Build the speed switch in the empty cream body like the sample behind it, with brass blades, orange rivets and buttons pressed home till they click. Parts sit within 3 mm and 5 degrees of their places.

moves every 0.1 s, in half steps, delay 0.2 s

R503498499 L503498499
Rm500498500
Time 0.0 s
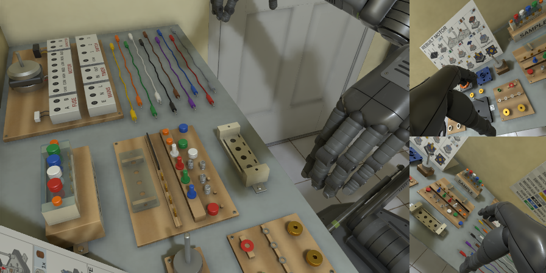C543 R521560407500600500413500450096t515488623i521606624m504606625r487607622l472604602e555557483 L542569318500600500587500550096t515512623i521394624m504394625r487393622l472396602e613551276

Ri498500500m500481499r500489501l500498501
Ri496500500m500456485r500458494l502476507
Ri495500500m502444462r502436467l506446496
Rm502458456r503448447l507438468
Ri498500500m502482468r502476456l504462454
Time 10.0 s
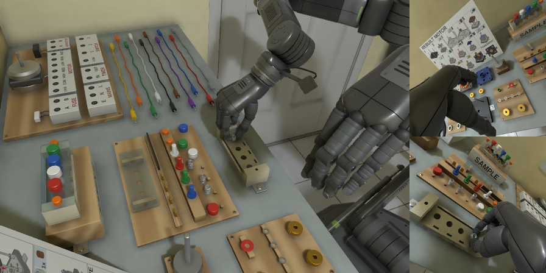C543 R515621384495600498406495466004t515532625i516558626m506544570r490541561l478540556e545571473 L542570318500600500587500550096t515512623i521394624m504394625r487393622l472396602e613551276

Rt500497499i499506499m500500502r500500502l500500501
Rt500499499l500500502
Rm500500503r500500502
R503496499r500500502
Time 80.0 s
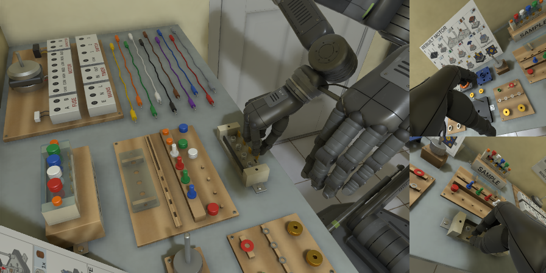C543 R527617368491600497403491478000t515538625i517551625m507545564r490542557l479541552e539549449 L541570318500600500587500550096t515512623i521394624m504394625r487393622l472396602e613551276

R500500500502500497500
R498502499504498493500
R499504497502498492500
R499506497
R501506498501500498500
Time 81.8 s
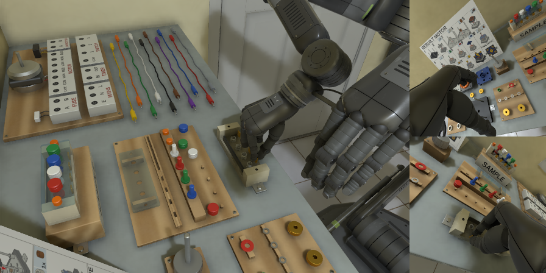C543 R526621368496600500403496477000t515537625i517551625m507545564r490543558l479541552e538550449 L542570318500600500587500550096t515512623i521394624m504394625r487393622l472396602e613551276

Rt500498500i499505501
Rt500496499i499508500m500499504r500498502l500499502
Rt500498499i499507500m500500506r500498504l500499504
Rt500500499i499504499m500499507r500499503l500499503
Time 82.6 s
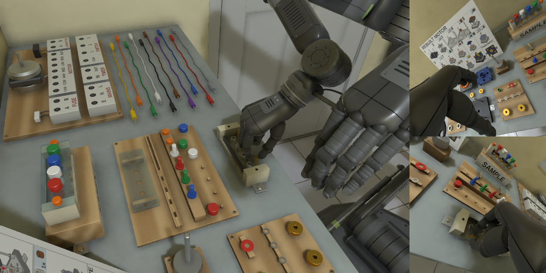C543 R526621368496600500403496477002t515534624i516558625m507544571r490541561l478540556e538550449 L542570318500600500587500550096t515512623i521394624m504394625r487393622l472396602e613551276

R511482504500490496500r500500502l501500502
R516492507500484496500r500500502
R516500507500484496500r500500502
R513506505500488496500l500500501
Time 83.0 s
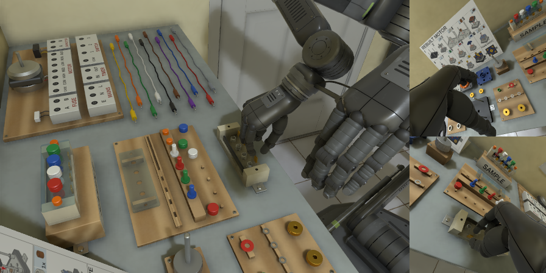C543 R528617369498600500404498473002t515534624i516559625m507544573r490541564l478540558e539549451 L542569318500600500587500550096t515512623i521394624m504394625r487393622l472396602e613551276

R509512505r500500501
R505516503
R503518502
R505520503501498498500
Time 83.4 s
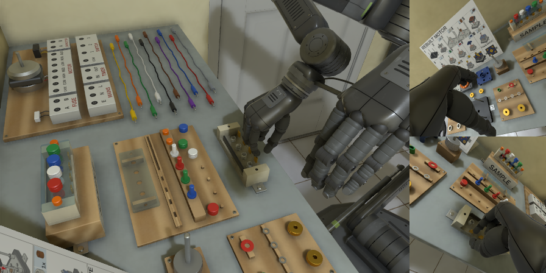C543 R529619370500600499406499466002t515534624i516558625m507544574r490541565l478540559e540551454 L542569318500600500587500550096t515512623i521394624m504394625r487393622l472396602e613551276

hold
R505518503i499503501
Ri499503502
Ri499504502
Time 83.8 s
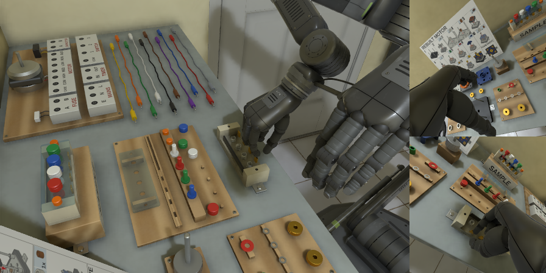C543 R529619370499600498406498465001t515534624i516557624m507544574r490541566l478540559e540551455 L542570318500600500587500550096t515512623i521394624m504394625r487393622l472396602e613551276

R507516504t500496500i499509502
R506506501i498511501
R503494499i498512501
R494484494i498511501
R481476489500502500500i499505501
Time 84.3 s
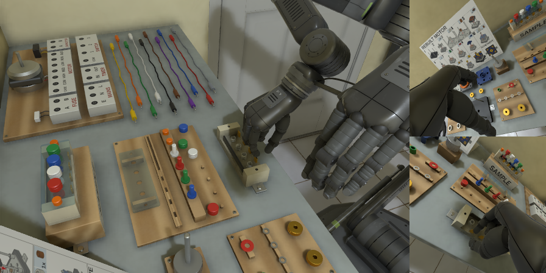C543 R530619370500600499406499465006t515531624i516560625m507544574r490541566l478540559e540551455 L542570318500600500587500550096t515512623i521394624m504394625r487393622l472396602e613551276

R462476482501502503500i500497500e499484486
R443478475500504504500
R420480466500504504500i501496499
R405482460497504505500
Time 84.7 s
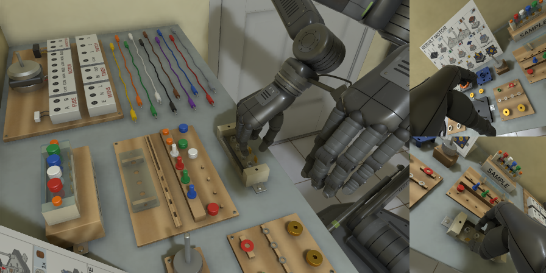C543 R524616367499600500406499466010t515530624i515566626m507544574r490541566l478540559e540550454 L542569318500600500587500550096t515512623i521394624m504394625r487393622l472396602e613551276

R399484458498504508500
R401486459498504508500
R412490464499504506500e488502453
R427496470e491500457
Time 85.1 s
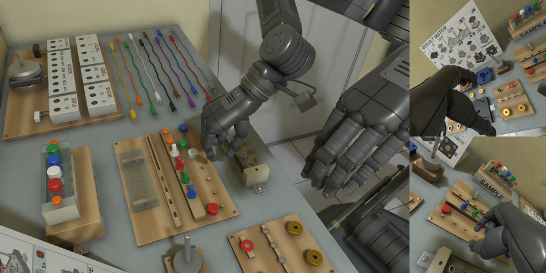C543 R505613359496600499405496469009t515530624i516563625m507544574r490541566l478540559e538549447 L541570318500600500587500550096t515512623i521394624m504394625r487393622l472396602e613551276

R450502479498502503500
R470512487498502503500
R487520495
R497524498
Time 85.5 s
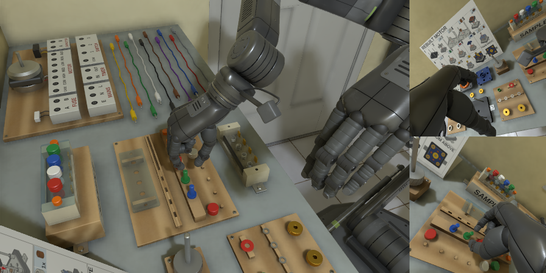C543 R492613354494600498405494471009t515530624i516563625m507544574r490541566l478540559e536550439 L542570318500600500587500550096t515512623i521394624m504394625r487393622l472396602e613551276

R503516499
R503506499
hold
hold
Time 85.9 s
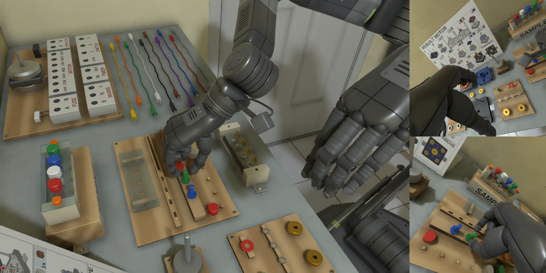C543 R490617353493600498405493471009t515530624i516563625m507544574r490541566l478540559e535552438 L542569318500600500587500550096t515512623i521394624m504394625r487393622l472396602e613551276

Rt500504500i500496500
hold
Rt500504500i500496500
Rt500504500i500496500
Rt500504500i500496500
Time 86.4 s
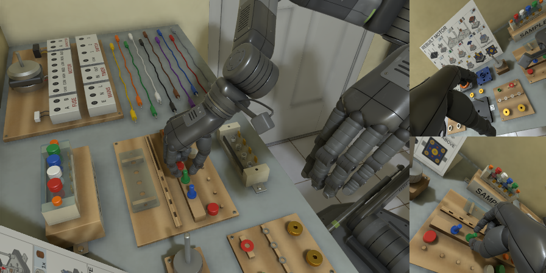C543 R490617353493600498405493471004t515533624i516560625m507544574r490541566l478540559e535552438 L542569318500600500587500550096t515512623i521394624m504394625r487393622l472396602e613551276

Rt500504500i500496500
Rt500500499i500499500
Rt501504498i501495498r500500499
R503498499t501507497i501493497m500500497r500500497l500500497
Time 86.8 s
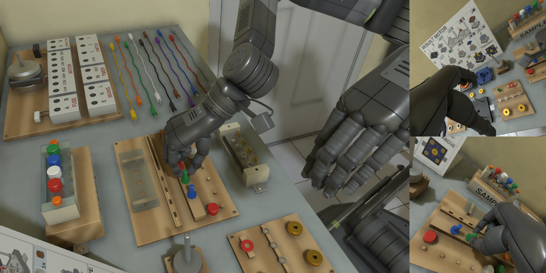C543 R490617353493600498405493471000t515536625i516558626m507544574r490541566l478540559e535552438 L542569318500600500587500550096t515512623i521394624m504394625r487393622l472396602e613551276

Rt501507498i501494498l501500497
Rm500500497r500500497
Rm500500497r500500497l501501498
R503490499m500500497l500500498
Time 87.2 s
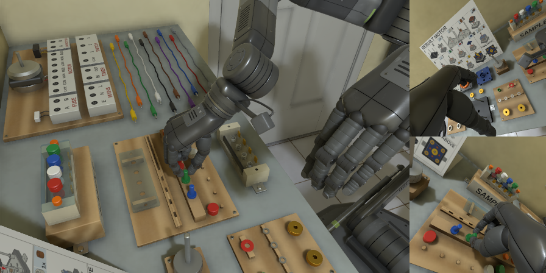C543 R490617353493600498405493471000t515537624i516556625m507544571r490541563l479540557e535552438 L542570318500600500587500550096t515512623i521394624m504394625r487393622l472396602e613551276

R503478499m500500497r500500497l500500498
R505470503m500500497l500500498
R512472512
R522480525m500500497r500501498l500501498
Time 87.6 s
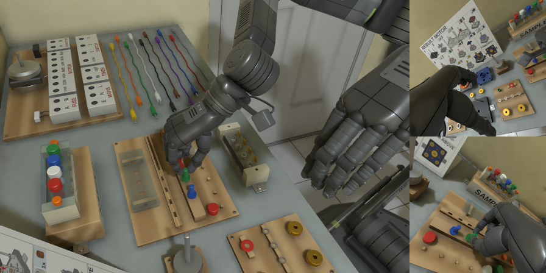C543 R490615353493600497405493471000t515537624i516557625m507544568r490541560l479540554e535552438 L541570318500600500587500550096t515512623i521394624m504394625r487393622l472396602e613551276

R538482539
R551484556
R563486570
R570490579
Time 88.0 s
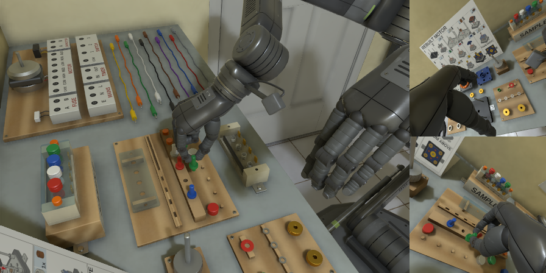C543 R495611359493600497405493471000t515537624i516557625m507544565r490541558l478541552e537550443 L542570318500600500587500550096t515512623i521394624m504394625r487393622l472396602e613551276

R573492581e533502585
R567496575
R558500563
R546506548
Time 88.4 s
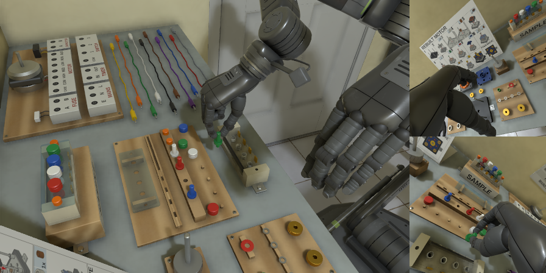C543 R508609375493600497405492471000t515537624i516557625m507544565r490541558l478541552e542550460 L542569318500600500587500550096t515512623i521394624m504394625r487393622l472396602e613551276

R530508532
R518508517
hold
hold
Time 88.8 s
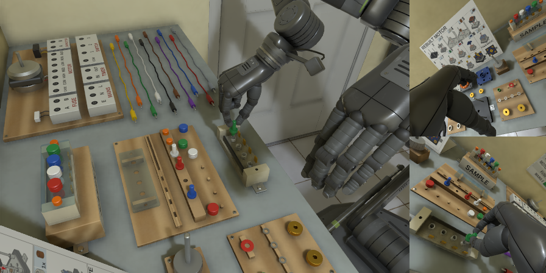C543 R516611383493600497405492471000t515537624i516557625m507544565r490541558l478541552e547553470 L542569318500600500587500550096t515512623i521394624m504394625r487393622l472396602e613551276

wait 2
R501502498
R501506498
R501510498
R501508498
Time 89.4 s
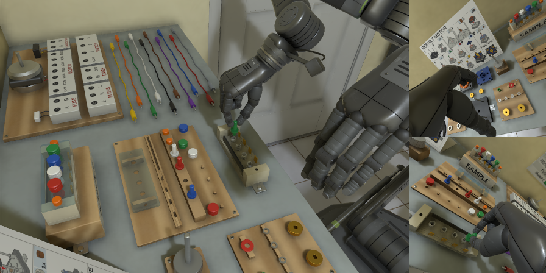C543 R516611384493600497405493471000t515537624i516557625m507544565r490541558l478541552e547554471 L542570318500600500587500550096t515512623i521394624m504394625r487393622l472396602e613551276

R503508499
R503508499
R504510500
R502510501
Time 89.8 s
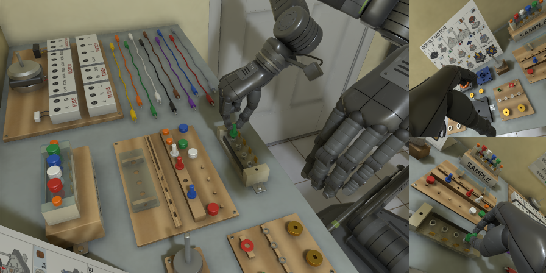C543 R516614384493600498405493471000t515537624i516557625m507544565r490541558l478541552e547555471 L541570318500600500587500550096t515512623i521394624m504394625r487393622l472396602e613551276

hold
hold
hold
Rt501504499i501495498r499501500
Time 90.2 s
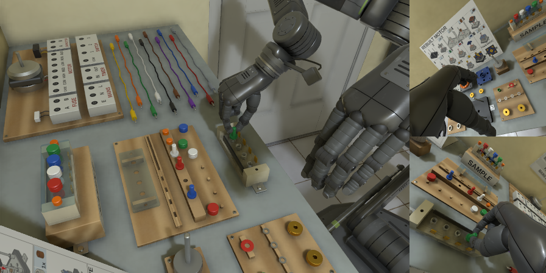C543 R516616384493600498405493471000t515537624i516557625m507544565r490541558l478541552e546556471 L542569318500600500587500550096t515512623i521394624m504394625r487393622l472396602e613551276

Rt500502500i500498500r500501500
R503498499t500499500i500501500r500499500
Ri500502500r500499500
Rt500498500i500502500
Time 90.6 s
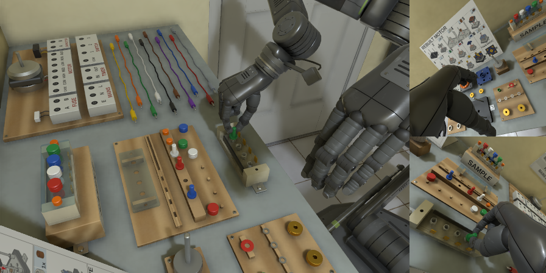C543 R516616384493600498405493471000t515536624i516557625m507544564r490542558l478541552e546556471 L542569318500600500587500550096t515512623i521394624m504394625r487393622l472396602e613551276

Rt500498500i499503500
Rt500497500i499503500
Rt500497500i499504500m500500502r500500503l500499502
Rm500497504r500499504l501498503
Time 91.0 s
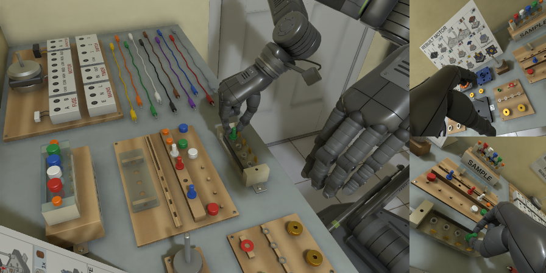C543 R516616384493600498405493471003t515534624i516560625m507544564r490541558l478541552e546556471 L542570318500600500587500550096t515512623i521394624m504394625r487393622l472396602e613551276

Rt500498500m499499507l500499505
R503496499
R503484499r500500502l500500503
R501470498m500500502r500500502
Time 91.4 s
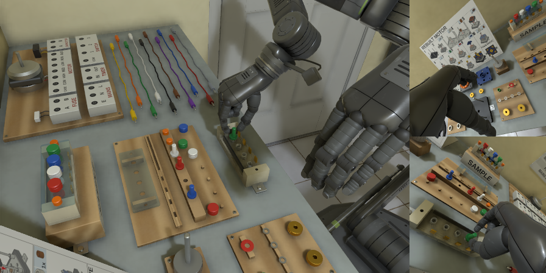C543 R516616384493600498405493471006t515531624i515563625m506542570r490540561l478539556e546556471 L542570318500600500587500550096t515512623i521394624m504394625r487393622l472396602e613551276

R496464488m500500502r500500502l501500502
R489468475m500500502r500500502
R476476451m500501502r500500502
R464484432r500500502e470472429
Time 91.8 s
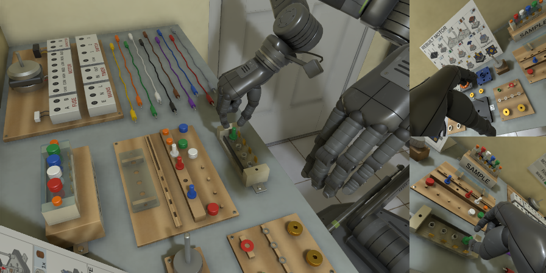C543 R515611383493600497405493471007t515531624i515563625m506543573r490540564l479539559e547554471 L542569318500600500587500550096t515512623i521394624m504394625r487393622l472396602e613551276

R453494414e466472412
R449498407
R446504400
R446506403
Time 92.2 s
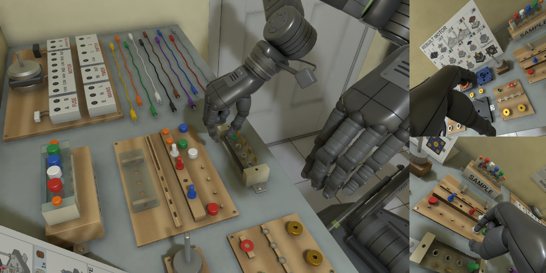C543 R507609369494600498405493471008t515531624i515563625m506543574r490540566l479539559e542549458 L541570318500600500587500550096t515512623i521394624m504394625r487393622l472396602e613551276

R453510411
R461510428
R472512449
R483516466
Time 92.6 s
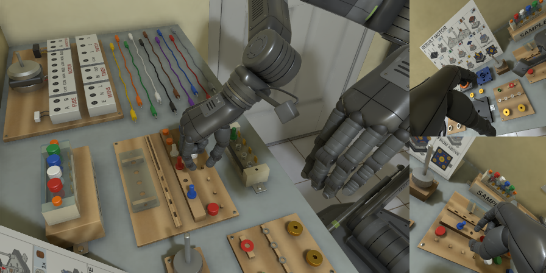C543 R497611350494600498405494471008t515531624i515563625m506543574r490540566l479539559e536549438 L541570318500600500587500550096t515512623i521394624m504394625r487393622l472396602e613551276

R493522484
R499526495
R502518501
hold
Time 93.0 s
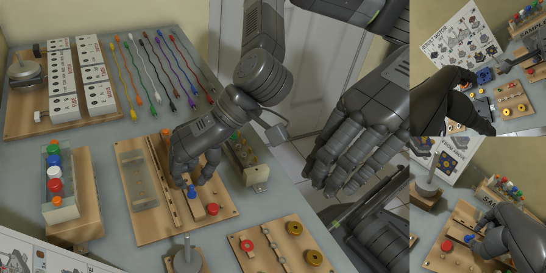C543 R494615344493600498405493471008t515531624i515563625m506543574r490540566l479539559e535551430 L542569318500600500587500550096t515512623i521394624m504394625r487393622l472396602e613551276

hold
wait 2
Rt500501501i500497500
Rt500504500i501495500
Rt500504500i501495500
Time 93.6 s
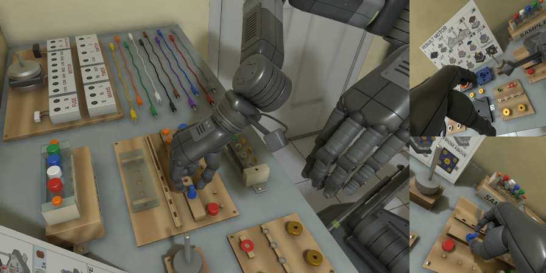C543 R494617344493600498405493471008t515531624i515563625m506543574r490540566l479539559e535553430 L542569318500600500587500550096t515512623i521394624m504394625r487393622l472396602e613551276

Rt500505500i501494500
Rt500504500i500495500
Rt500504500i500495500
Rt500502499i500497499
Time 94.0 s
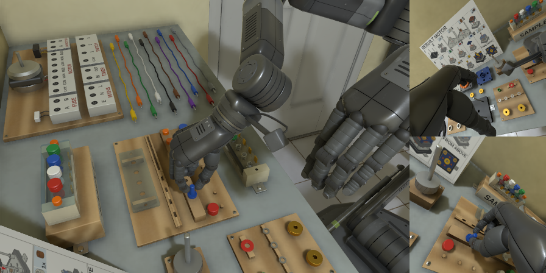C543 R494617344493600498405493471001t515535624i516557626m506544574r490540566l479539559e535553430 L542570318500600500587500550096t515512623i521394624m504394625r487393622l472396602e613551276

Rt501506498i502492497m500500498r500501498l500500498
Rt501507498m500500497r500500497
Rt501509497i501492497m500500497l500500497
Rm500500497r500500497
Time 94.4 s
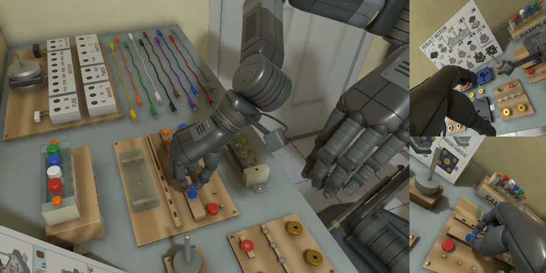C543 R494617344493600498405493471000t515535624i516555626m506544573r490540565l479540558e535552430 L542570318500600500587500550096t515512623i521394624m504394625r487393622l472396602e613551276

R503486499t501508498m500500497r500500497l501501498
R502474501m500500497r500500497l501501498
R508470507e505484508
R515474518m500500497r500501498l500500498e506482517
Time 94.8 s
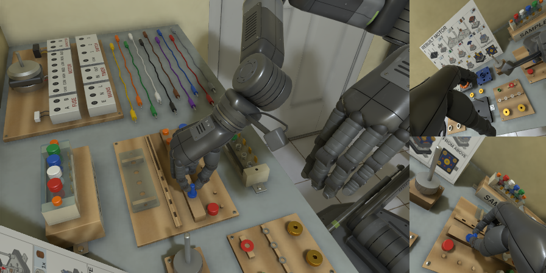C543 R494616344493600497405493471000t515536624i516555625m506544569r490540561l479540556e535552430 L541570318500600500587500550096t515512623i521394624m504394625r487393622l472396602e613551276

R529480534
R540484550
R553486567m500501498r499501498l500501498
R563488582
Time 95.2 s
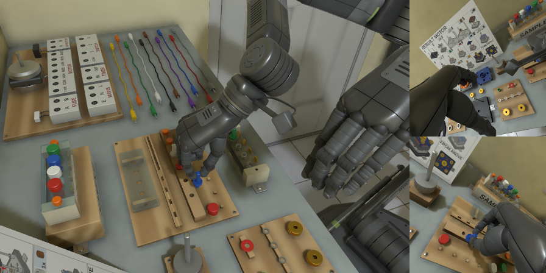C543 R497611349493600498405493471000t515536624i516555625m506544566r491541559l479540553e536549434 L542570318500600500587500550096t515512623i521394624m504394625r487393622l472396602e613551276

R569490588
R570494586
R563496575e526506574
R553500564e525504559
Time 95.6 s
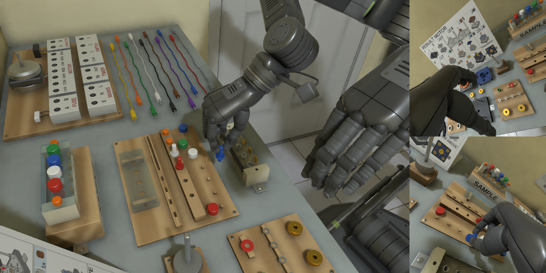C543 R509609365493600497405492471000t515536624i516555625m506545565r490542557l478541552e539548450 L542569318500600500587500550096t515512623i521394624m504394625r487393622l472396602e613551276

R537506543
R523510528
R513508513
hold
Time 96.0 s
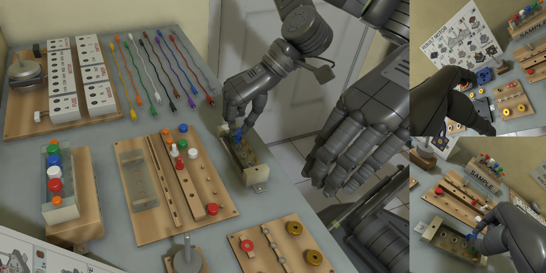C543 R518610376493600497405492471000t515536624i516555625m506545565r490542557l478541552e543550463 L542569318500600500587500550096t515512623i521394624m504394625r487393622l472396602e613550276

R503498499
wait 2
R503500499
R501504498502500497500
R501508498503500495500
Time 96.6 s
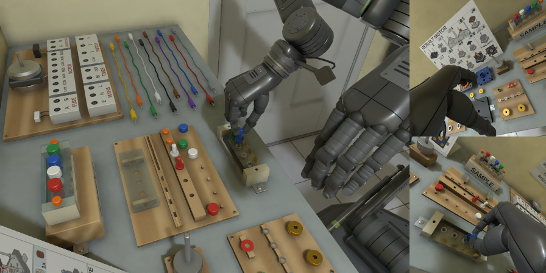C543 R518611377493600497405493471000t515536624i516555625m506545565r490542557l478541552e544551464 L542570318500600500587500550096t515512623i521394624m504394625r487393622l472396602e613551276

R501508498
R501508498
R503508499
R503508499
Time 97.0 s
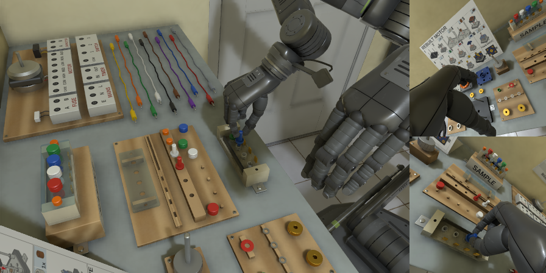C543 R518613377496600499404496471000t515536624i516555625m506545565r490542557l478541552e543551463 L541570318500600500587500550096t515512623i521394624m504394625r487393622l472396602e613551276

R503508499
R503508499
hold
hold
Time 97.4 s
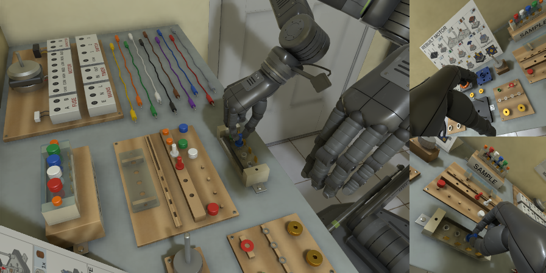C543 R518615377496600499404495471000t515536624i516555625m506545565r490542557l478541552e543552463 L542569318500600500587500550096t515512623i521394624m504394625r487393622l472396602e613551276

hold
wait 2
Rt500505499i500496499
Rt500501500i500499500
Rt500499500i500501500
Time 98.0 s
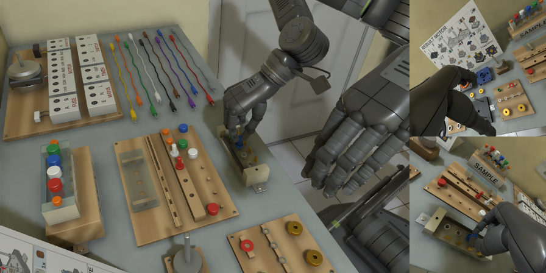C543 R518616377496600499404495471000t515536624i516555625m506545565r490542557l478541552e543552463 L542569318500600500587500550096t515512623i521394624m504394625r487393622l472396602e613551276

Rt500498500i500501500
Rt500498500i500502500
Rt500497500i499503500
Rt500495500i499506500m500499503r500500502l500499502
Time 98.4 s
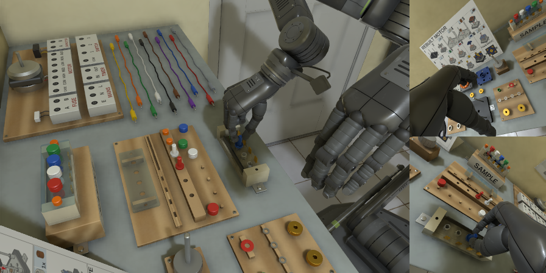C543 R518616377496600499404495471002t515534625i516557626m506545565r490542557l478541552e543552463 L542570318500600500587500550096t515512623i521394624m504394625r487393622l472396602e613551276

Rt500497500m500498504r500498503l501498503
Rm500500503r500499506l500498505
Rm500498504
Rm500499504r500500504l500500504
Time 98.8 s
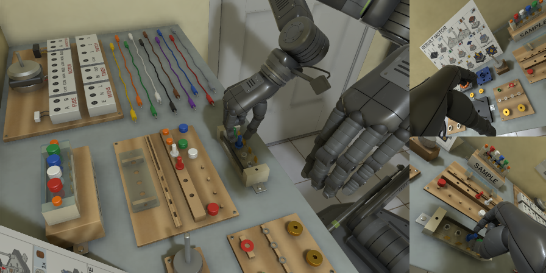C543 R518616377496600499404495471008t514530625i515562626m506544568r490540560l479540554e543552463 L542570318500600500587500550096t515512623i521394624m504394625r487393622l472396602e613551276

Rm500499504l501500502
R503490499r500500502l501500502
R503478499m500501502r500500502
R494466499
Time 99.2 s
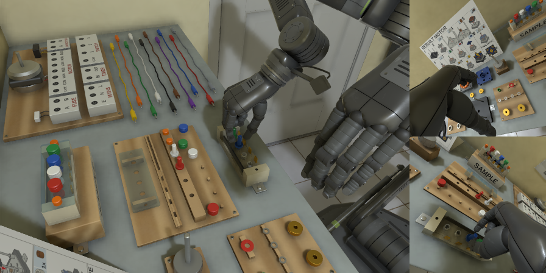C543 R518616377496600499404495471008t515530625i515563626m506542572r490540564l479539558e543552463 L542570318500600500587500550096t515512623i521394624m504394625r487393622l472396602e613551276

R481464496
R460470493499500502500
R434482489
R411492484501500503500e489500479
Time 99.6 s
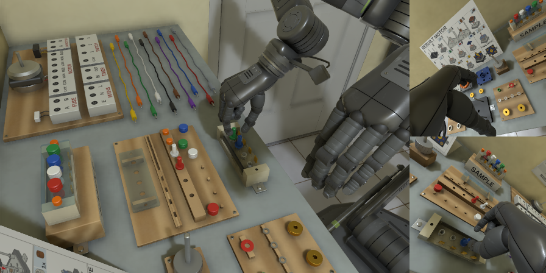C543 R516610377496600499404495471008t515530625i515563626m507543574r490540566l479539559e544551463 L542569318500600500587500550096t515512623i521394624m504394625r487393622l472396602e613551276

R399502482e484500467
R399506482500500504500e482506464
R410512486e484506467
R429514490498500503500
